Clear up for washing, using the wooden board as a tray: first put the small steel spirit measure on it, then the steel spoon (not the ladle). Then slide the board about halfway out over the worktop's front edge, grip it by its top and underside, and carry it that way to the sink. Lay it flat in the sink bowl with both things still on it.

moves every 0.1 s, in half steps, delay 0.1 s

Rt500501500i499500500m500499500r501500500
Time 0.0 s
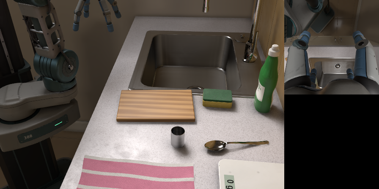C535 R455612536500600500581500559160t500407658i593500658m500593658r407500658e420561474

R503500493500502500500t500512500i488500500m500488500r512500500
R509502484500504500500
R519506464500510500500t500511499i489500499m500489499r511500499
R530512443500514500500t500511499i490500499m500490499r510500499
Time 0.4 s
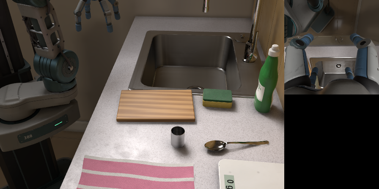C535 R457613532500600500583500556143t500419658i581500658m500581658r419500658e419561472

R539514425500518500500t500512500i489500500m500489500r511500500
R544516414500522500500t500512500i488500500m500488500r512500500
R548516409500524500500t500513500i488500500m500488500r512500500
R548516407500524500500t500512500i488500500m500488500r512500500
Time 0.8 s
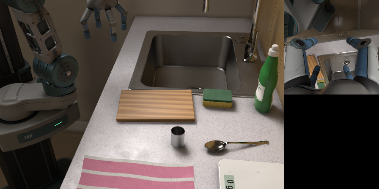C535 R466616514500600500591500542113t500435657i568500658m500568658r432500658e416562463

R548516409500524500500t500512500i488500500m500488500r512500500
R548518409500524500500t500512500i488500500m500488500r512500500
R548518409500524500500t500512500i488500500m500488500r512500500
R548516407500524500500t500512500i488500500m500488500r512500500
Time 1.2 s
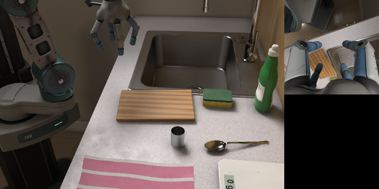C535 R477620494500600500597500526084t500451657i553500658m500553658r447500658e414562459

R548516409500524500500t500506500i488500500m500488500r512500500
R548516409500524500500t500505500i490500500m500490500r506500500
R549516410499524497500t500504500i495500500m500494500r506500500
R549516410499524497500t500503499i496500499m500496499r505500499
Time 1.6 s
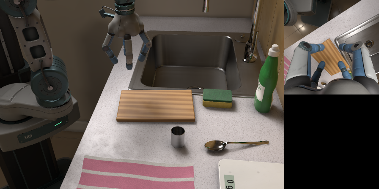C535 R488624474499600500600501508063t500459657i541500658m500541658r457500658e418561457

R549516410499524497500t500509497i487500496m500487496r515500496
R549518410498524499500t500503500i495500499m500495499r504500499
R549518410498524499500t500505499i491500498m500491498r508500498
R548518409498524499500t500495502i506500502m500506502r494500502
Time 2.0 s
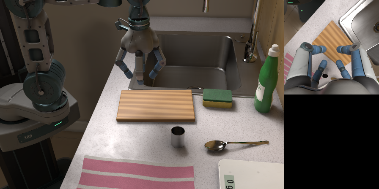C535 R500628451499600500599501487048t500465656i533500656m500532656r467500656e427561453

R548516409499524497500i506500502
R549516412499524497500r494500502
R549518412499524497500
R551518411498524499500
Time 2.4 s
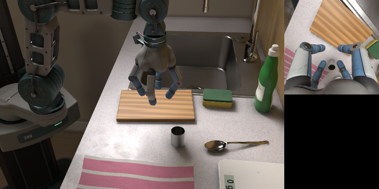C535 R509632434500600501596500471059t500460658i539500657m500539657r461500658e438564447

R547516416498522499500
R543516425499520497500
R532512442499516497500
R521506463498510499500
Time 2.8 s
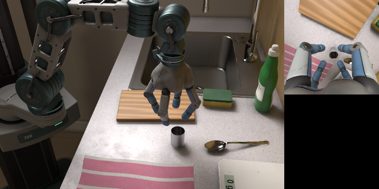C535 R518635417500600501590501457060t500460658i539500658m500539657r461500658e449569440

R511502483498506499500
hold
hold
hold
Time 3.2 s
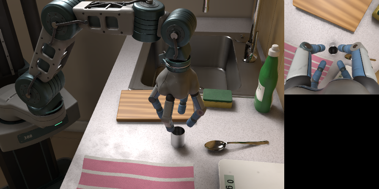C535 R519635415500600500589500455060t500460658i539500658m500539657r461500658e451570439

R502500501
hold
R502506501
R504516502
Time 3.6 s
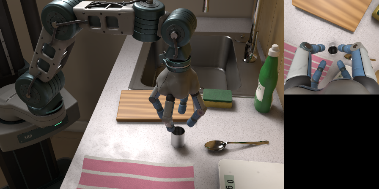C535 R519636415500600500589500455060t500460658i539500658m500539657r461500658e451570439

R506532500
R509550499t500502500i499500500m500499500r502500500
R504558500t500503499i497500499m500497499r504500499
R503556499t500507498i489500497m500489497r511500497
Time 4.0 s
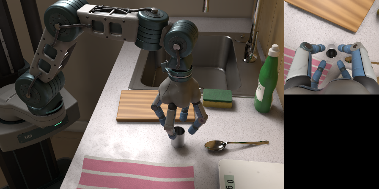C535 R521646415500600500589500455057t500462657i538500657m500538657r462500658e453572438

R500544500t500505500i495500500m500495500r505500500
R500532500i497500501m500497501r503500501
R500518500t500503501i498500501m500499501r502500501
R500506500t500501500i500500501m500500501r501500500
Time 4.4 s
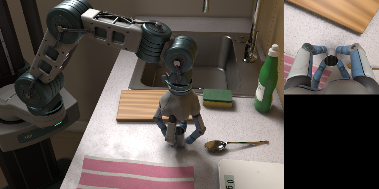C535 R521653415500600500589500455046t500467657i532500657m500533657r468500657e454572438

Rt500506498i492500497m500492497r508500497
Rt500501500i499500500m500500501r501500500
Rt500503499i495500498m500495498r505500498
Rt500507497i489500496m500490496r511500496
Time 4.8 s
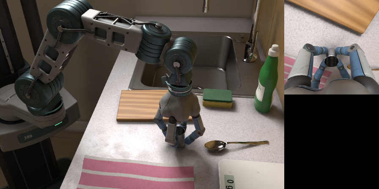C535 R521653415500600500589500455040t500470657i529500656m500529657r472500656e454572438

Rt500513495i481500492m500481492r519500492
Ri482500492
hold
Rm500486494
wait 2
R500488500
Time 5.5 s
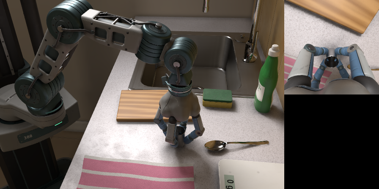C535 R521653415500600500589500455033t500473656i527500656m500525655r474500655e454572438

R499472502
R500450506500498500500
R501434518
R505438545500496500500
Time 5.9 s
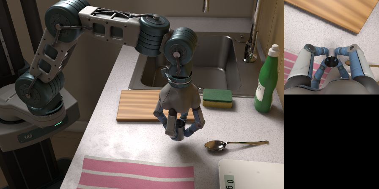C535 R521642418500600500590500456033t500473656i527500656m500525655r474500655e453571439

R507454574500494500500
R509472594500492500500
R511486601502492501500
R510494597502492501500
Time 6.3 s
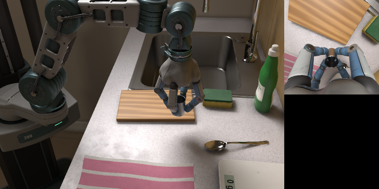C535 R523636436501600500592500461033t500473656i527500656m500525655r474500655e452569448

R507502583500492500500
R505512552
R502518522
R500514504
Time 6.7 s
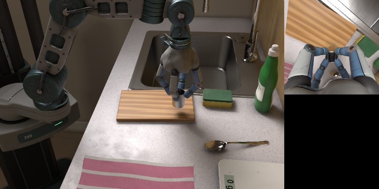C535 R524639448500600500593500464013t500482652i513500650m500514651r487500650e452568453

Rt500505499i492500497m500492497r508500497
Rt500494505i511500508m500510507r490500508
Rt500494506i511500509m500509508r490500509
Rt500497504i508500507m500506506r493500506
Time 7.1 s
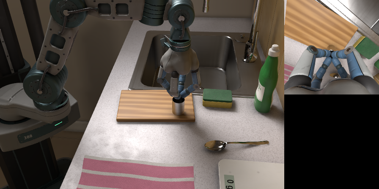C535 R524639448500600500593500464021t500479656i518500655m500519655r483500655e452568453

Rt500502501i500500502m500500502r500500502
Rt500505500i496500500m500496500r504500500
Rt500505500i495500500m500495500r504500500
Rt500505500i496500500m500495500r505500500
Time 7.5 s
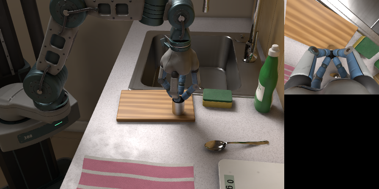C535 R524639448500600500593500464014t500484657i516500657m500517657r484500657e452568453

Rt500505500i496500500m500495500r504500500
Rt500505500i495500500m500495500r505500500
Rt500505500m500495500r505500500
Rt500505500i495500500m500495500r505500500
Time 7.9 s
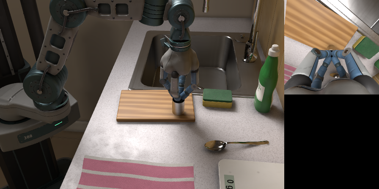C535 R524639448500600500593500464005t500488658i513500658m500512658r488500658e452568453

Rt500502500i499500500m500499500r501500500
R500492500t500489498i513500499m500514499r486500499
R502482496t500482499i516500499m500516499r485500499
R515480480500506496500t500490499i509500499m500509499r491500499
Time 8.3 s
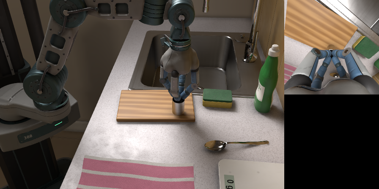C535 R524637448501600500593499464023t500479657i521500658m500521658r479500658e452568453

R531486456497512490500t500488500i511500500m500511500r488500500
R545494436497516486500
R554504425498518484500r493500500
R559508418496520483500
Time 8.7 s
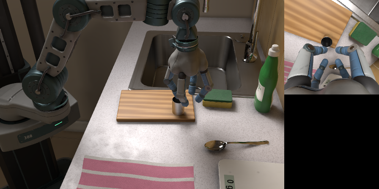C535 R534636435509600498588491454044t500468657i531500658m500531658r468500658e456571449

R562512417496522483500
R565518425496520483500
R567526430497516486500
R565532440498512488500
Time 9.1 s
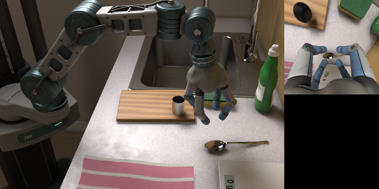C535 R548639419519598494579481442046t500467657i532500658m500532658r468500658e466580442

R563536452497508490500
R550530468
R534522481499502497500
R516512492499502497500
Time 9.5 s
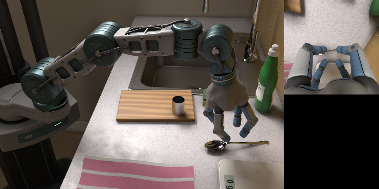C535 R558646411522597492576478439046t500467657i532500658m500532658r468500658e476593438

R505504498
hold
hold
R500508500t500502500i497500500m500497500r503500500
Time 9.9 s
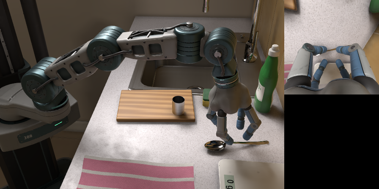C535 R559646410523597492575477439046t500467657i532500658m500532658r468500658e476593438

R500518500500498500500i496500499m500495499r504500499
R500528500t500505498i492500497m500491497r508500497
R498532499t500501500i498500499m500497499r503500499
R498526499t500503499i495500498m500495498r505500498
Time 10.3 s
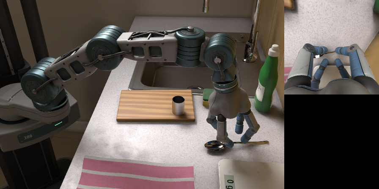C535 R559652411523597492576477439036t500471656i527500656m500526656r473500656e475592438

R498518499t500499501i501500501m500501501r499500501
R500512500t500503499i496500499m500496499r504500499
R500506500t500503501i499500502m500499502r501500502
R500502500m500498502
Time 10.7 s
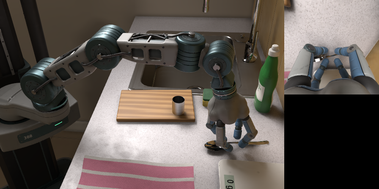C535 R559655410523597492576477439031t500473656i524500656m500524656r476500656e475592438

R500502500t500503501i499500501m500498501r502500501
R501504498t500504500i496500500m500496500r504500500
Rt500504500i496500500m500495500r505500500
R501504498t500504500i496500500m500495500r504500500
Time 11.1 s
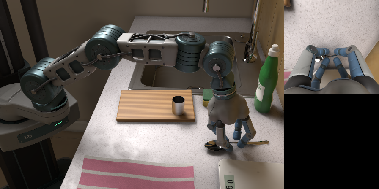C535 R559655410523597492576477439023t500478657i522500657m500520657r479500657e475592437

Rt500504500i496500500m500495500r504500500
Rt500503501i496500500m500495500r504500500
Rt500503501i496500500m500495500r504500500
Rt500504500i496500500m500495500r504500500
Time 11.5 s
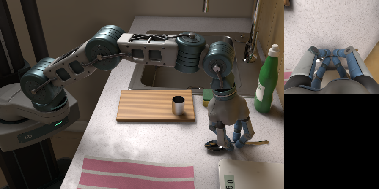C535 R559655410523597492576477439013t500483657i518500657m500515658r483500657e475592437

Rt500505500i496500500m500499500r505500500
Rt500501500i499500500m500498499r501500500
Rt500502498i495500497m500493496r505500497
Rt500504497i492500496m500489495r508500495
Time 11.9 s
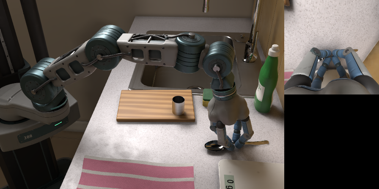C535 R559655410523597492576477439010t500485657i516500657m500514658r485500658e475592437

Ri493500496m500491496
Rr506500497
hold
hold
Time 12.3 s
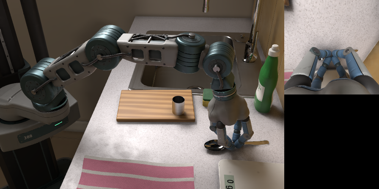C535 R559655410523597492576477439008t500485657i515500656m500513657r486500657e475592437

R500492500
R499482502
R496468505
R493454508
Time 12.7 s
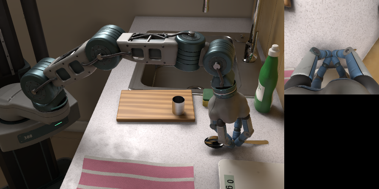C535 R559652411523597492576477439006t500486656i515500656m500511657r486500657e475591438

R487436510
R483426515
R476424523i496500499m500496498r506500497
R469430533500502500500
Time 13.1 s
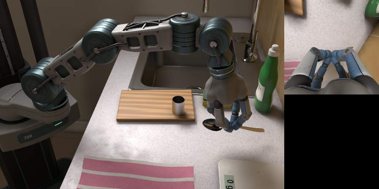C535 R555637414524597492576476439005t500486656i513500656m500510657r486500657e472586440

R454448550500504500500
R437466565499504502500
R428482572499506502500
R426496576502508501500
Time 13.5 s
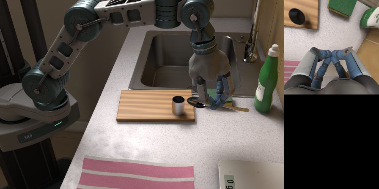C535 R543629427524597491574476437005t500486656i513500656m500510657r486500657e457572449

R426500576501508503500
R425500573501508503500
R426500576499508502500
R426500576499506502500
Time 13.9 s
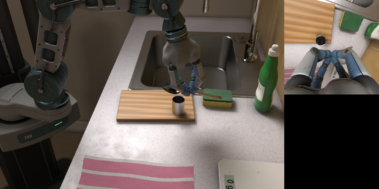C535 R527629443524597489570476432005t500486656i513500656m500510657r486500657e440563457

R426500576501506503500i497499498m499496498r507499496
R428502577501508503500
R432508572501508503500
R440518564501506503500
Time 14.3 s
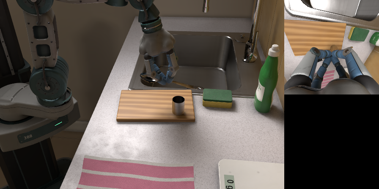C535 R511630459523597488566476429005t500486656i513500656m500510657r486500656e425561462

R459536544
R478550523
R491546511
R497532503
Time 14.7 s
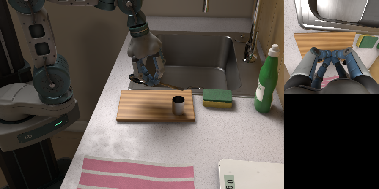C535 R505639466522597488565476428005t500486656i514500656m500510657r486500656e421561462

R498516499
hold
Ri497499499m499497498r507499496
Ri497499499m499497498r507499496
